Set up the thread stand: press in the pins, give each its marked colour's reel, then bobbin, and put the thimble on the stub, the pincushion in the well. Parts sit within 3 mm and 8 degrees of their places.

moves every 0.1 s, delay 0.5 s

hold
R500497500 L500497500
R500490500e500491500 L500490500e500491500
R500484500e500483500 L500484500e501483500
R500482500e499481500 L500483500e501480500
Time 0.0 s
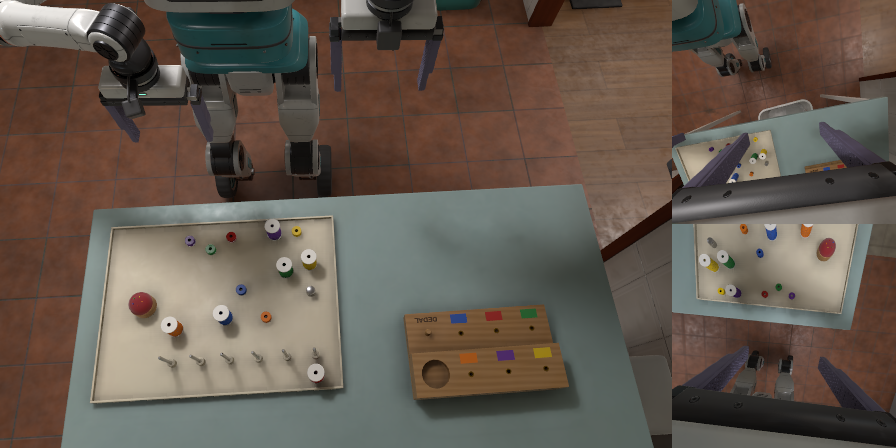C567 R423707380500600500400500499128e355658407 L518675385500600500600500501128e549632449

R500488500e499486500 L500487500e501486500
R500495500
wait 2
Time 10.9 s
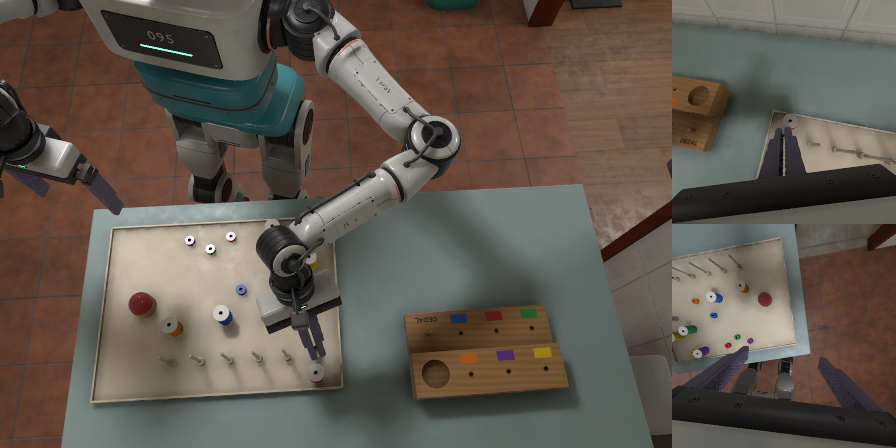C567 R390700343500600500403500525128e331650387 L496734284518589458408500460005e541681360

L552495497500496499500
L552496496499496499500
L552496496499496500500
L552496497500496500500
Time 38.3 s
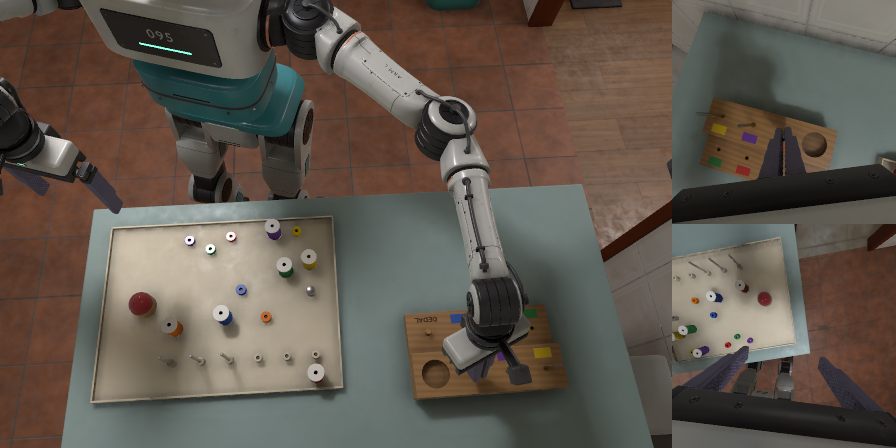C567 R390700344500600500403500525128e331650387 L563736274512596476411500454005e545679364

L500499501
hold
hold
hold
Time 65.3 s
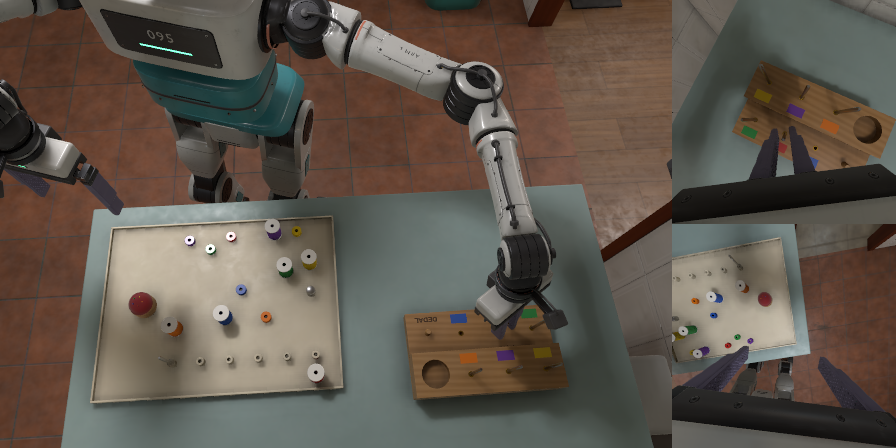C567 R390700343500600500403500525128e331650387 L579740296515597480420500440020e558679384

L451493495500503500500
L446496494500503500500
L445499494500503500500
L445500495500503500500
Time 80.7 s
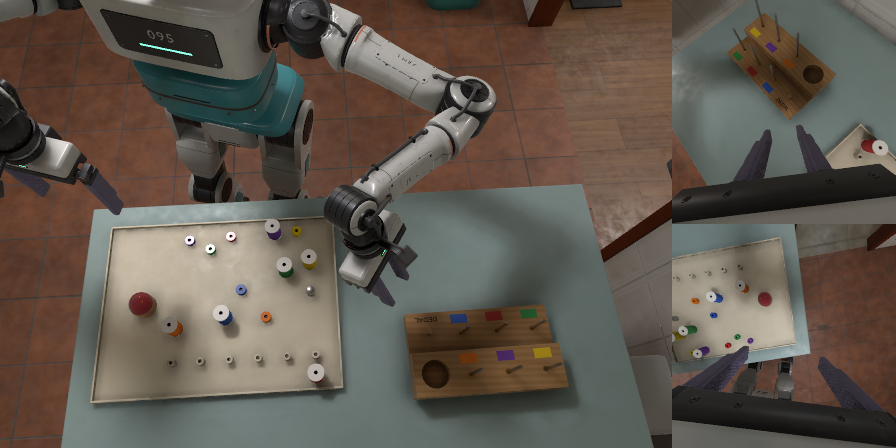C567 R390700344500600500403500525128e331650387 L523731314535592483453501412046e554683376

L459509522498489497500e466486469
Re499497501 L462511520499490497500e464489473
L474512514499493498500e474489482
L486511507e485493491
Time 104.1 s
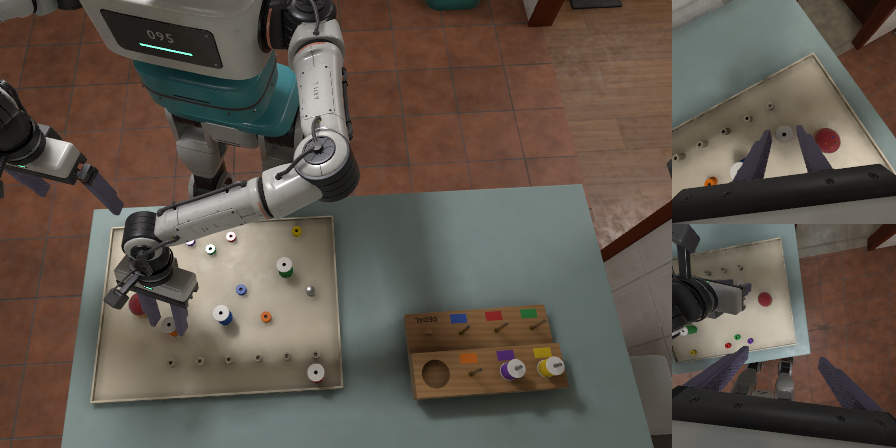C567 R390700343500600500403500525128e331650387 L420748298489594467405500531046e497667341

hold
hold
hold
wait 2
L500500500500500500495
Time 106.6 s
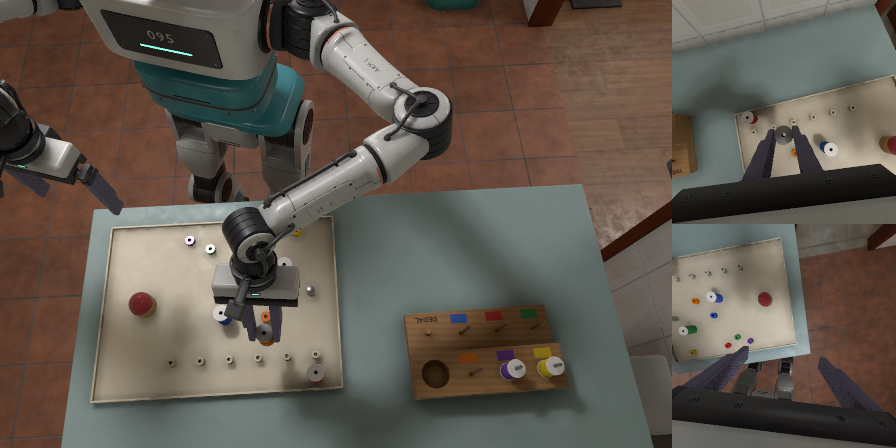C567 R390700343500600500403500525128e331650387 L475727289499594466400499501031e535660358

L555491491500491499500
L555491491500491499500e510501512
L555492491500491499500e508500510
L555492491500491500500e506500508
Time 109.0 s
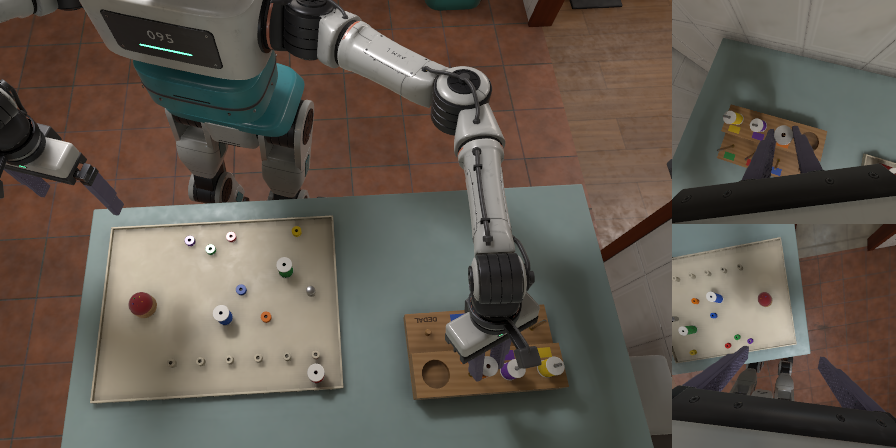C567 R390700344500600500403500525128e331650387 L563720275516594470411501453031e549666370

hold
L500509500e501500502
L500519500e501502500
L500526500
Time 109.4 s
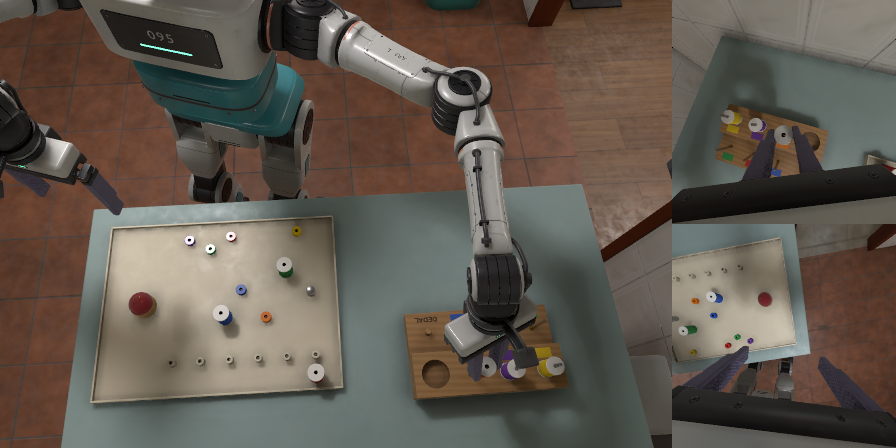C567 R390700344500600500403500525128e331650387 L563721275516594470411500453031e549666370

L500528500
L500525500
L500519500
L500511500
L500504500500500501511
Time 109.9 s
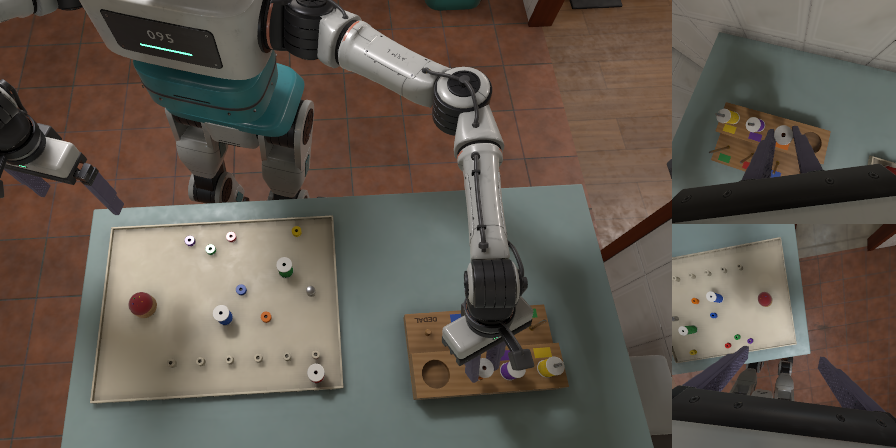C567 R390700343500600500403500525128e331650387 L562730275516594470412501453031e549667370

L500501500
L500500500500500500500
hold
hold
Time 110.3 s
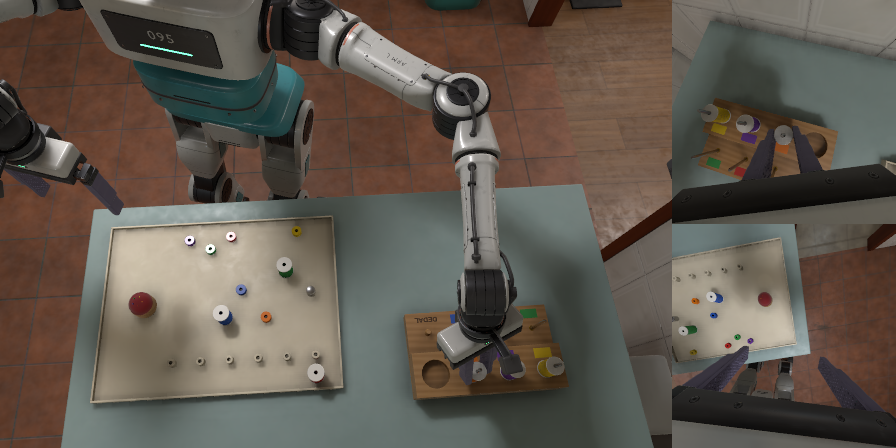C567 R390700343500600500403500525128e331650387 L562737275516594470411500453031e550670370

hold
hold
hold
L500489500
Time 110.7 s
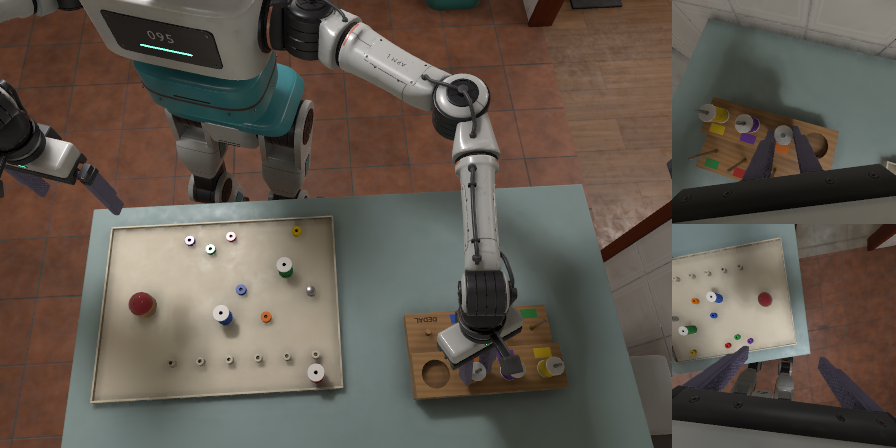C567 R390700344500600500403500525128e331650387 L562737275516594470411500453042e550670370

L500478500
L500471500
L497470502500500500504
L487478507
L477489514500501500500e509496513
L465497521
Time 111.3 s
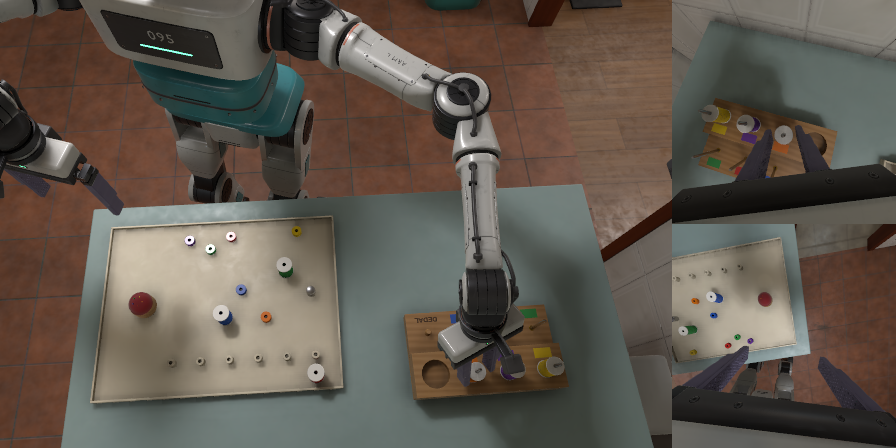C567 R390700343500600500403500525128e331650387 L563733275516594470412500453042e550669370

L457502527500501500500
L453506528
L453507528501501500500
L453508528
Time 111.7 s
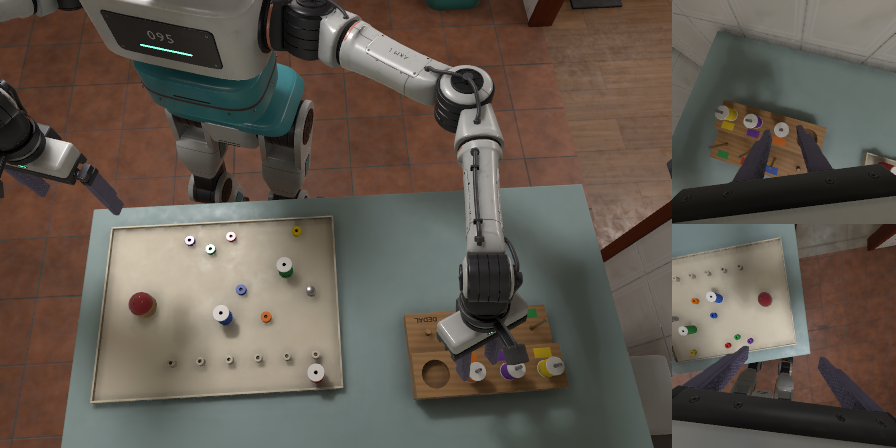C567 R390700343500600500403500525128e331650387 L557723278515594469411500454046e552667373

L453509528501501501500
L453510529501502501500
L453509528e498497497
L454509528e495495492
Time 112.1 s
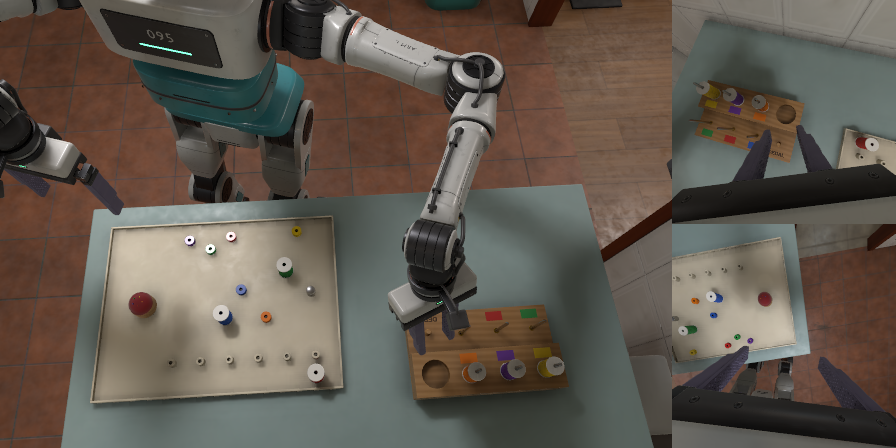C567 R390700344500600500403500525128e331650387 L535725291516594469411500455046e556669380

L453508528501501501500e493494489
L453509528e490493485
L454509528500501500500e486492481
L454510528500502500500e483493478
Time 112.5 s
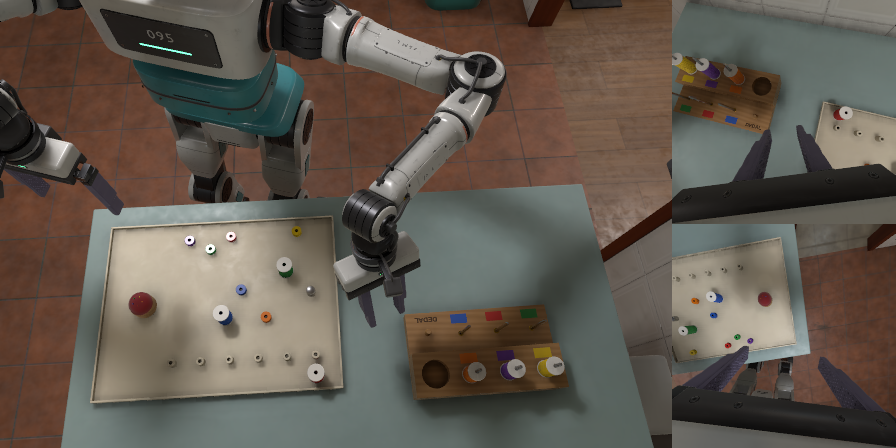C567 R390700344500600500403500525128e331650387 L515729304515594469410500457046e556669380

L454510527e479491475
L456512526501501501500e475491473
L460514524e474494474
L473514517
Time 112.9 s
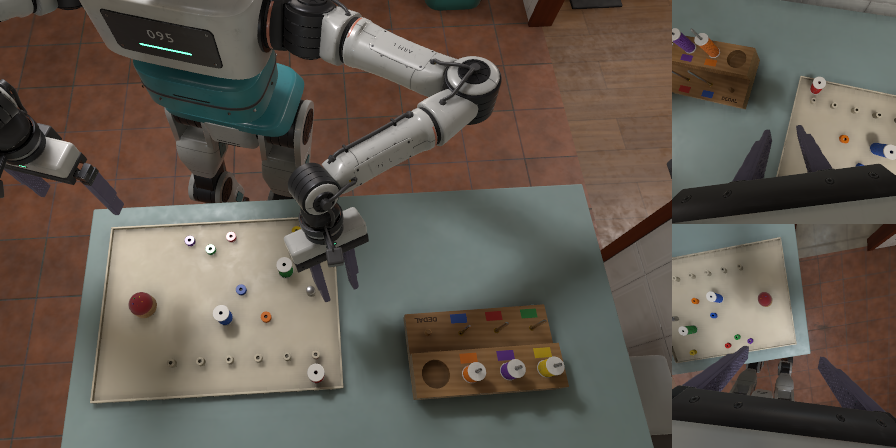C567 R390700344500600500403500525128e331650387 L497732315515594468409500458046e552666374

L486512509
L495508503
hold
hold
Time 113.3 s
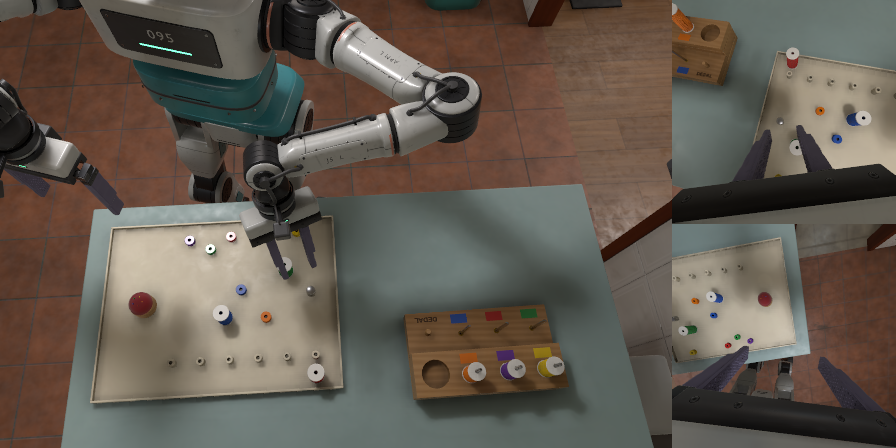C567 R390700344500600500403500525128e331650387 L476738327514594468408500460046e541663362

hold
hold
L500509500500501500500
L500518499
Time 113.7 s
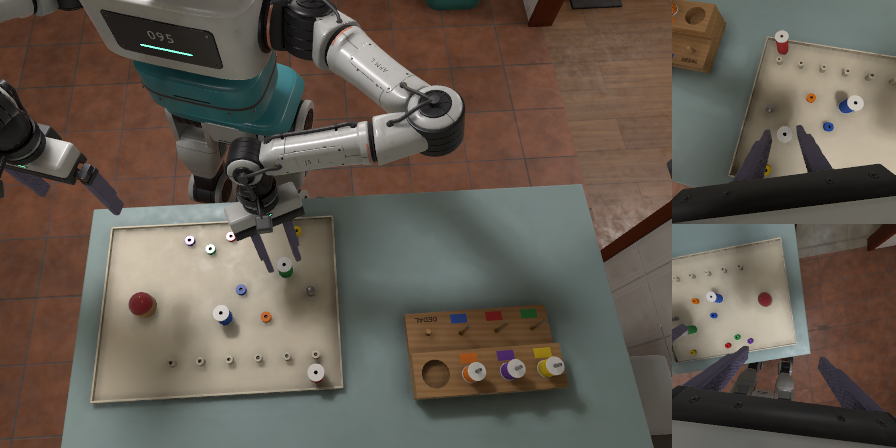C567 R390700343500600500403500525128e331650387 L474741328514594469409500460046e538663359

L500521500
L500519500
L500511500
hold
hold
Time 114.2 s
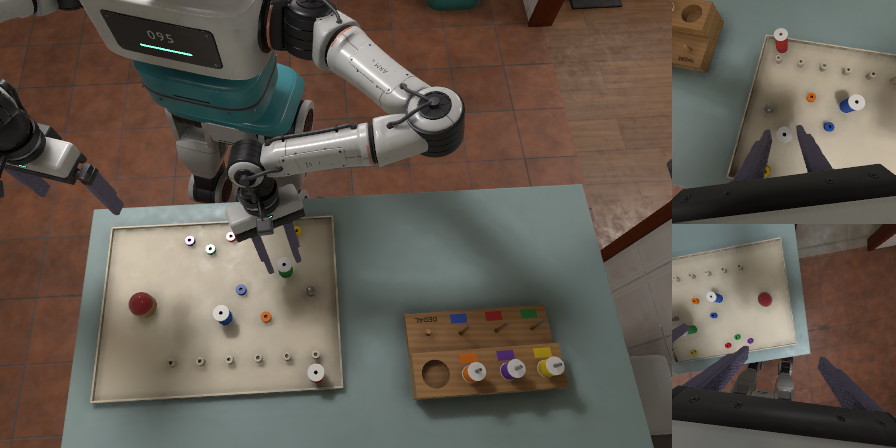C567 R390700344500600500403500525128e331650387 L474745328514594469408500460046e538665358

L499500500500500500481
hold
L500500500
hold
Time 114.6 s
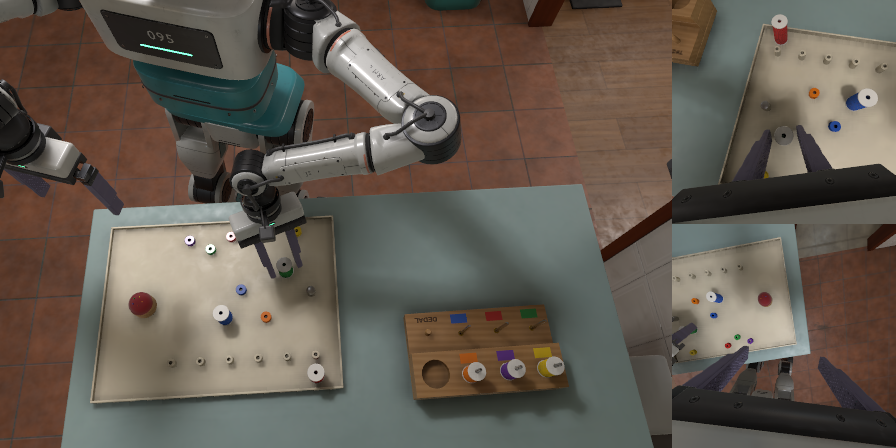C567 R390700344500600500403500525128e331650387 L474750328514594468408500460046e537667358

hold
hold
hold
hold
L502490500
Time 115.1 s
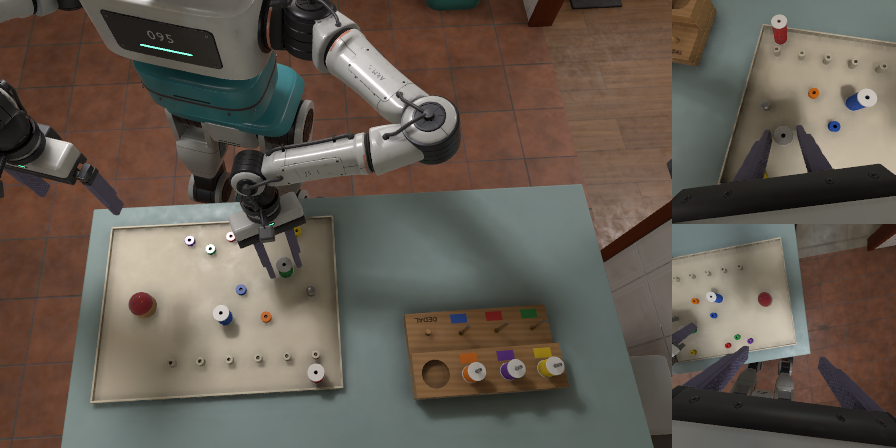C567 R390700344500600500403500525128e331650387 L474750328514594468408500460031e537667357

L506479499
L518471495500499500500
L531468492500498500500
L542473490500497500500e529499533
L547480488500496500500
L550486487500496500500
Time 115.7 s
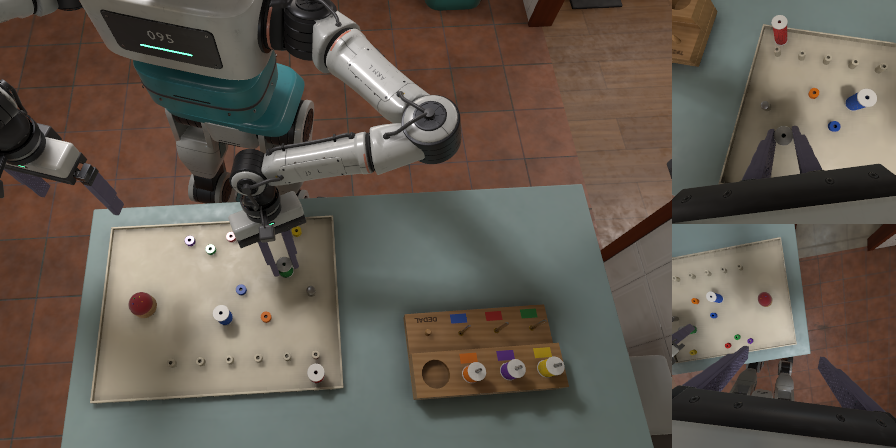C567 R390700343500600500403500525128e331650387 L475747328514594468408500460031e539666359

L551490487500496499500
L552492487500495499500
L552493486500495499500
L552493486500496499500
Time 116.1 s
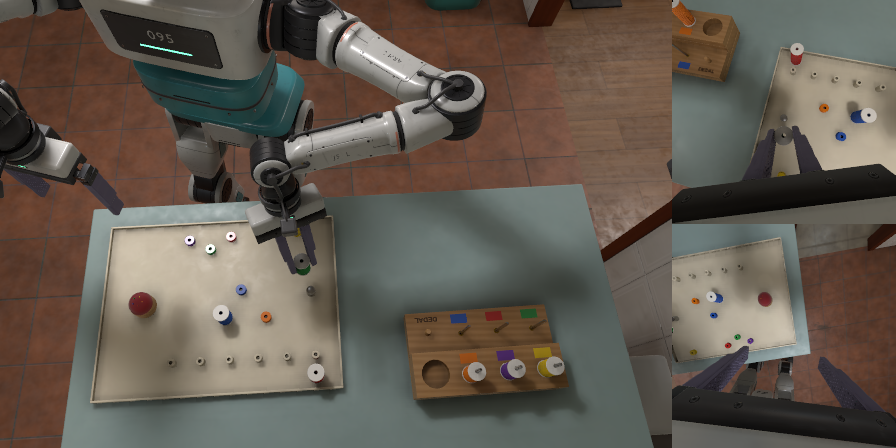C567 R390700344500600500403500525128e331650387 L489734324514594469410499457031e552666373

L551493487499496499500
L551494488499496499500
L552493487500496499500
L552493486500496499500
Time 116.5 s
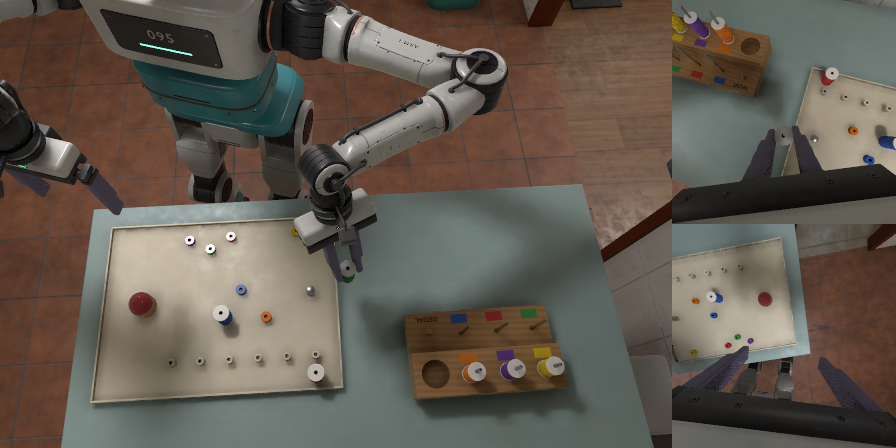C567 R390700344500600500403500525128e331650387 L512730319516594471413499451031e560672387

L551493487499496499500
L551493487499496499500
L552493487500496500500
L551494486500496500500
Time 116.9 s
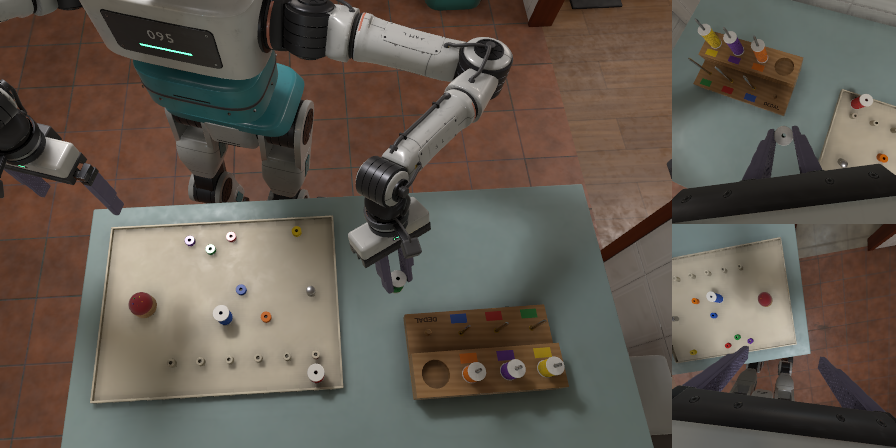C567 R390700344500600500403500525128e331650387 L534727313518594471415500447031e563676395

L551494486499496499500
L551494486499496498500
L551495487499496499500
L548497487499496499500
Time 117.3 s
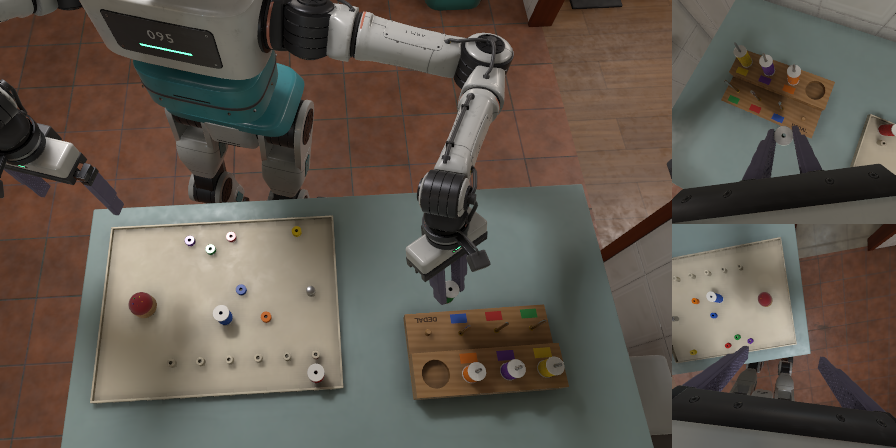C567 R390700344500600500403500525128e331650387 L557724307519594473419500442031e563676396

Re500501500 L543499488500496499500e492489481
L529504491e493491486
L516505494499499498500e497496494
L506506498499499499500
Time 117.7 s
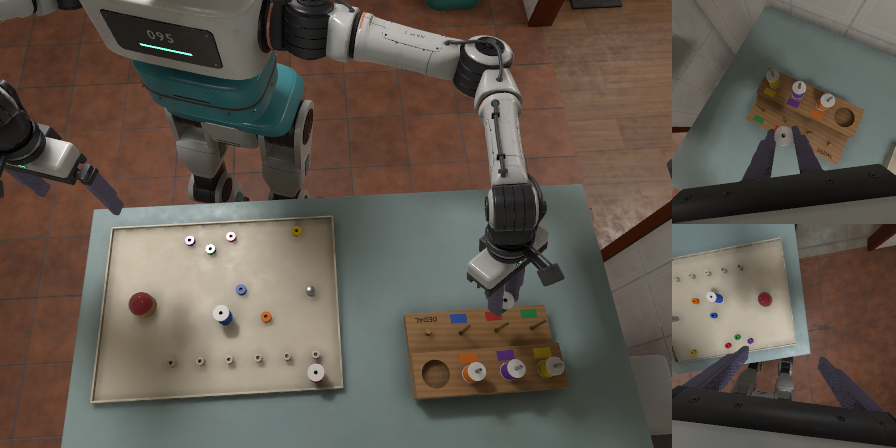C567 R390700344500600500403500525128e331650387 L580722302521594474422500437031e562674392

L501502499
hold
hold
hold
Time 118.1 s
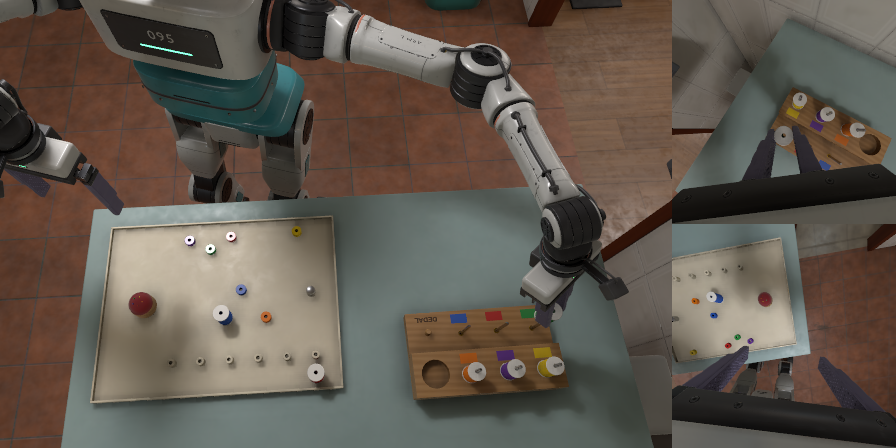C567 R390700343500600500403500525128e331650387 L596723297523594475425500434031e559671386

hold
L499499499
hold
L499500499
hold
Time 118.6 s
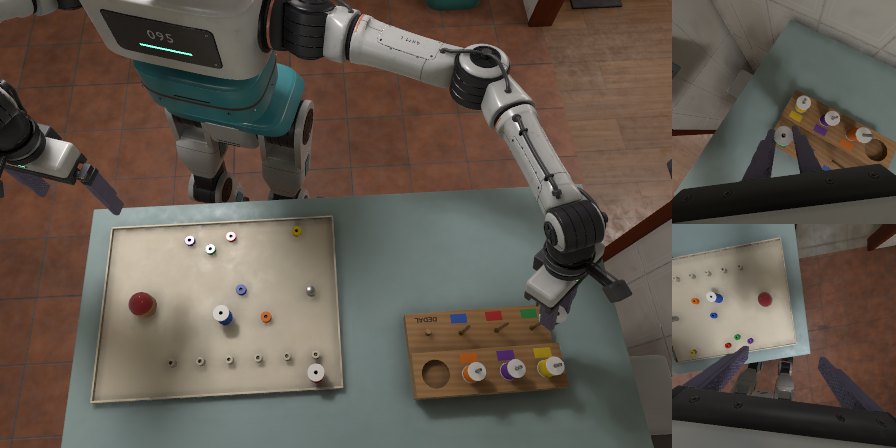C567 R390700344500600500403500525128e331650387 L596724297523594474426500433031e559671386

hold
L501502501
L501505501
L501506501500501500500
L500506500
L500506500
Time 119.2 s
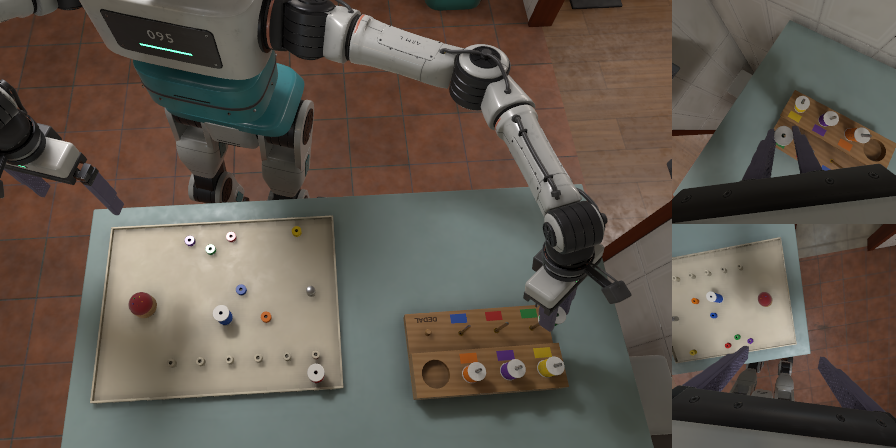C567 R390700343500600500403500525128e331650387 L596724297523594474426500433031e559671385

L500506500
hold
hold
hold
